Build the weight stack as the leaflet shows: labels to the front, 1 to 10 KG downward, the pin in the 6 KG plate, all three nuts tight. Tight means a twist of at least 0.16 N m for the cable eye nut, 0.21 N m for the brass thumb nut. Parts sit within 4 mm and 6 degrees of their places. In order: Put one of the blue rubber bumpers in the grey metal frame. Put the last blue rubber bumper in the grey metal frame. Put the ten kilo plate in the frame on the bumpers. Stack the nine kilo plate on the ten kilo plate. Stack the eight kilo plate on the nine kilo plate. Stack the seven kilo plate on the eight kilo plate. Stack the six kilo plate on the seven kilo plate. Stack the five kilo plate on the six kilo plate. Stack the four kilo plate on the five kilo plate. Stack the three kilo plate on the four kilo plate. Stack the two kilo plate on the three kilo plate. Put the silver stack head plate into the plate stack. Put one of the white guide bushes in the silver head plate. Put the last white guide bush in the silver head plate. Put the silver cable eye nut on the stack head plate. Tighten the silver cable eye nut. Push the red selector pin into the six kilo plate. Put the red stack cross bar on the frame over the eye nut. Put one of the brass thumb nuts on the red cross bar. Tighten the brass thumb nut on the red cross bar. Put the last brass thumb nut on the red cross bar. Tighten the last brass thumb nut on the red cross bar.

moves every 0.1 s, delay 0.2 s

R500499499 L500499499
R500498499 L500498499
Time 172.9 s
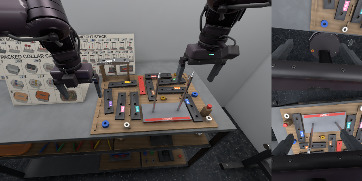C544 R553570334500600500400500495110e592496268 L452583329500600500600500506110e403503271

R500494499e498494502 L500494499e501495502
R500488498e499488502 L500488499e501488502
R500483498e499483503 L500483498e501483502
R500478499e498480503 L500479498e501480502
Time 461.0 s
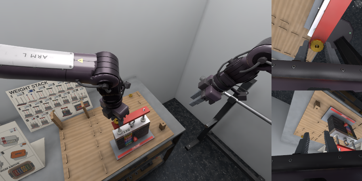C544 R565605340465592520455503411034e625554263 L480617322500600500580500440031e415522295

hold
L499500499500504500500
L499500499500524500500
L499500499500546500500e506490497
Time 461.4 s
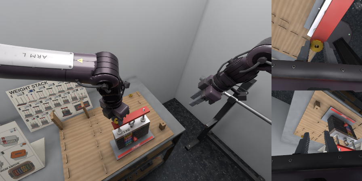C544 R565605340465592520455503411034e625554263 L480617322500600500579500438030e415522295

L499500499500555500500
L499500499500556500500e507488496
L499500499500556500500
L499500499500556500500e508488496
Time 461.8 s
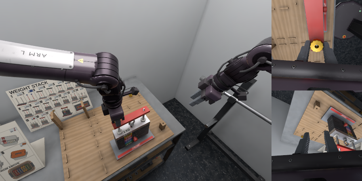C544 R565605340465592520455503411034e625554263 L480617322500600500523500403030e416519293

L499500498500556500500
L499500498500557500500
L499500498500557500500e510488495
L499500498500556500500
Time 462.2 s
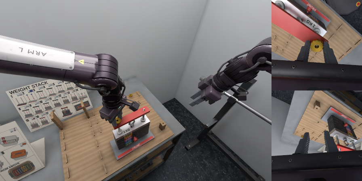C544 R565605340465592520455503411034e625554263 L480617322500600500432500427030e420512290

L499500498500556500500e512488495
L498500498500557500500
L498500498500556500500e506496499
L498500498500556500500e503500501
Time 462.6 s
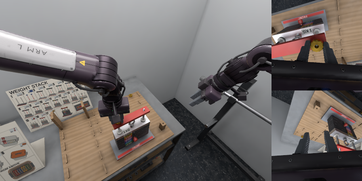C544 R565605340465592520455503411034e625554263 L480617322500600500400500505030e424506287

L498500498500556500500e502502502
L498500498500556500500e504501501
L498500498500556500500e503501501
L498500498500556500500e501502503
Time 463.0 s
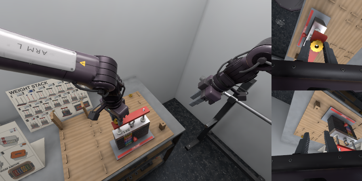C544 R565605340465592520455503411034e625554263 L480617322500600500439500580030e424506287

L498500498500557500500e502501502
L498500499500557500500e501502502
L498500499500556500500e502502502
L498500499500556500500e501502502
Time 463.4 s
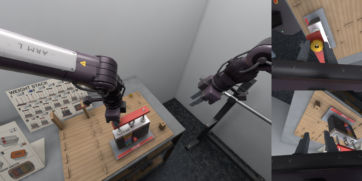C544 R565605340465592520455503411034e625554263 L480617322500600500512500599030e425506287

L498500499500556500500
L498500499500552500510
L498500499501532500507
L498500499500511500500
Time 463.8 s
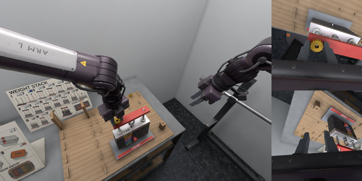C544 R565605340465592520455503411034e625554263 L480617322500600500588500548030e426504286

hold
L499499499501496500500
L500499499501475500500
L500499498500454500500
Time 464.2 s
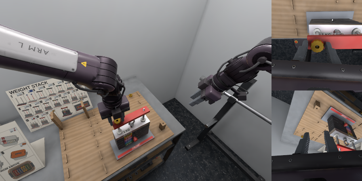C544 R565605340466592520455503411034e625554263 L479617322500600500592500540038e427504286

L499499499500445500500
L499500499500444500500
L499500499500444500500
L499499499501444500500e493512507
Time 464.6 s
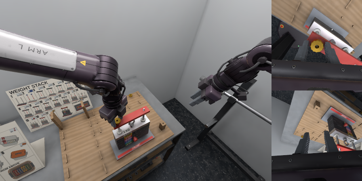C544 R565605340465592520455503411034e625554263 L480617322500600500535501594037e422509289

L499499499501444500500
L499500498500444500500
L499500498500443500500e495512506
L499499499500443500500
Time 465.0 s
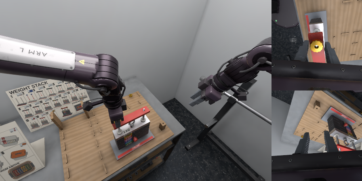C544 R565605340465592520455503411034e625554263 L480617322500600500451500587037e418515292

L499499499500444500500
L499500499500444500500e496512505
L499500499501444500500
L499499498501444500500
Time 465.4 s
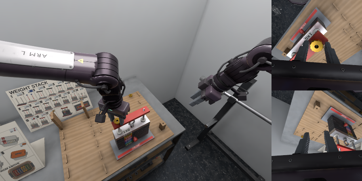C544 R565605340466592520455503411034e625554263 L480617322500600499402500519037e416520294

L499499498500444500500e497509504
L499500499500444500500e502501502
L499500499500443500500e502500501
L499500498500448500500
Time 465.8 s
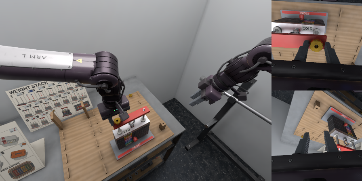C544 R565605340465592520455503411034e625554263 L480617322500600500416500446037e414524295

L499499498500468500500
L499499499500489500500
hold
hold
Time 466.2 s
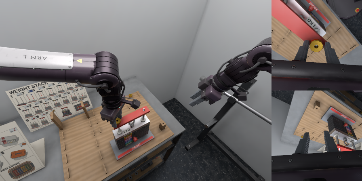C544 R565605340466592520455503411034e625554263 L480617322500600500463500407037e414525295

L499500499500476500500e504493499
L499500499500452500500
L499499498500445500500e502497499
L498500498500444500500e501497499
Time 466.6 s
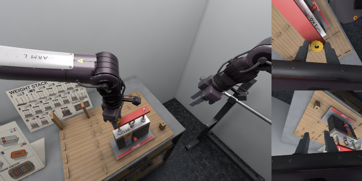C544 R565605340465592520455503411034e625554263 L480618322500600500499500400037e414524295

L498499499500444500500e501500501
L499499499500447500463e502500501
L499500499500467500500
hold
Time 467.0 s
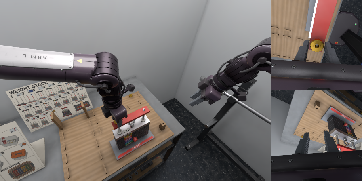C544 R565605340466592520455503411034e625554263 L480617322500600500574500433037e415523295

hold
L499499499500504500500
L499499499500524500500e504494499
L499499499500546500500
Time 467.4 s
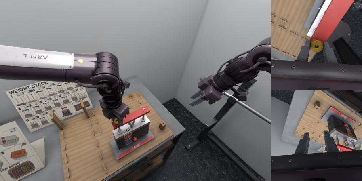C544 R565605340465592520455503411034e625554263 L480617322500600500579500438030e415523295

L499499499500555500500e506487496
L499499499500556499500
L499499499500556500500
L499499499500556500500e507488496
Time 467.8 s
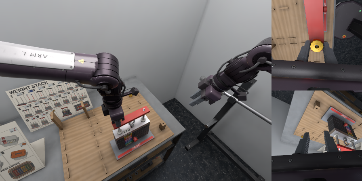C544 R565605340465592520455503411034e625554263 L480618322500600500513500401030e417518293

L499499498500556500500
L499499498500557500500e509488495
L499499498500557500500
L499499498500556500500e510488495
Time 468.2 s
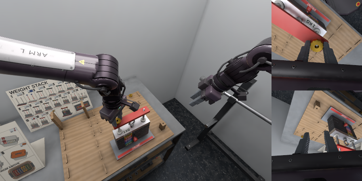C544 R565605340466592520455503411034e625554263 L480618322500600500432500427030e420513291

L499499498500556500500
L499499498500556500500e512488494
L498499498500557500500e509492496
L498499498500557500500e505497499
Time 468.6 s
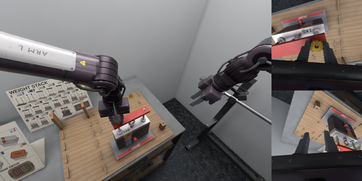C544 R565605340466592520455503411034e625554263 L480617322500600500400500505030e424507288

L498499498500556500500e503499501
L498499498500556500500e503500501
L498499498500556500500e501502502
L498499498500556500500e502501501
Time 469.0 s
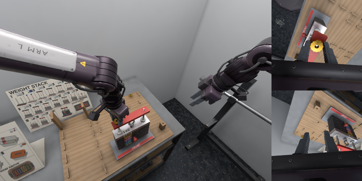C544 R565605340465592520455503411034e625554263 L480618322500600500440500580030e425506287

L498499498500556500500e501502502
L498499498500556500500e502502502
L498499499500556500500e502501502
L498499499500556500500
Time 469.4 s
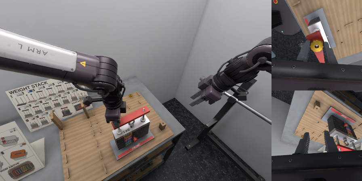C544 R565605340465592520455503411034e625554263 L480618322500600500522500598030e424506287

L498499499500556500500
L498499499500553500510
L498499499500533500507
hold
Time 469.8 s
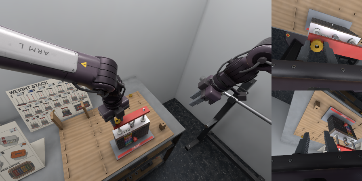C544 R565605340465592520455503411034e625554263 L480618322500600500588500548030e428503285

hold
L499499499501496500500
L499499499501476500500
L499500498500454500500
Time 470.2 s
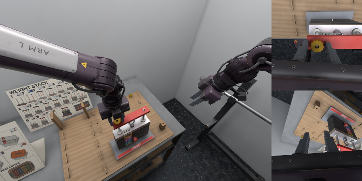C544 R565605340466592520455503411034e625554263 L480618322500600500591500541037e428503285

L499500499500445500500
L499500499500444500500
L499499499500444500500e493512508
L499499498500444500500
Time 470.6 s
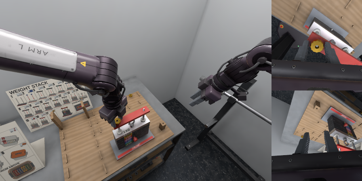C544 R565605340465592520455503411034e625554263 L479618322500600500536500593037e423508288

L500499498500443500500
L499500499500443500500
L499500499500444500500e494512506
L499500499501444500500
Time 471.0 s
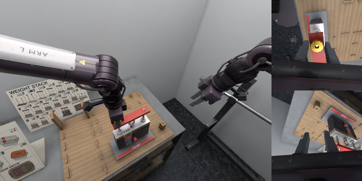C544 R565605340465592520455503411034e625554263 L480618322500600499451500587037e419514291

L499499499501444500500
L499499498500444500500e496512505
L499500498500444500500
L499500499500448500500
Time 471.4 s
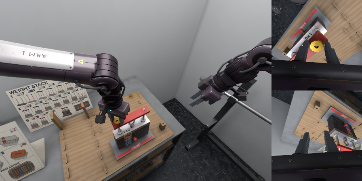C544 R565605340466592520455503411034e625554263 L480617322500600500402500519037e416519293

L499500499500468500500
L499499499500489500500
hold
hold
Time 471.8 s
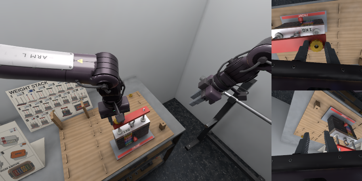C544 R565605340466592520455503411034e625554263 L480618322500600500405500468037e415522295

L499500498500476500500e501502502
L499500498500452500500
L499500499500445500500e500503502
L499500499500444500500e503500501
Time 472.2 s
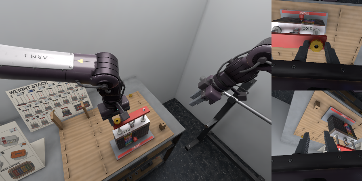C544 R565605340465592520455503411034e625554263 L480618322500600500423500437037e414524295

L499499499500444500500e502501501
L500499498500444500500e502499500
L499499498500443500500
L499499499500443500500e501500501
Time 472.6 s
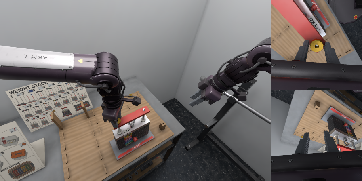C544 R565605340466592520455503411034e625554263 L480618322500600500488500401037e414524295

L498500499500444500500e503499501
L499500499500448500463
L499500498500468500500
L499499499500489500500
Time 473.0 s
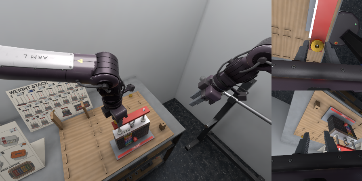C544 R565605340465592520455503411034e625554263 L480618322500600500574500433037e414525296

hold
hold
hold
L498499499501504500500
L498500499501525500500e503493498
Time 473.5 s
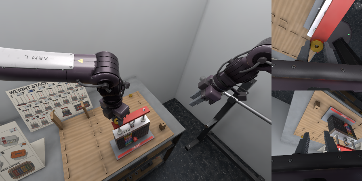C544 R565605340465592520455503411034e625554263 L480618322500600500580500440030e414526296

L498500499500546500500
L498500499500555500500e506489497
L499500499500556500500
L499500499500556500500
